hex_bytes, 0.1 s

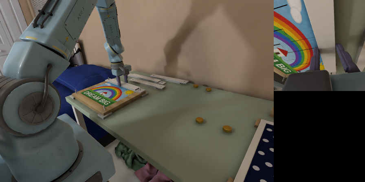R -120 302 761, 0 100 0, 71 0 70, 38. Base. Camera 341, -4 42 91, 100 10 0

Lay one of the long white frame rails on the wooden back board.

8018008008067F38004DF800800800
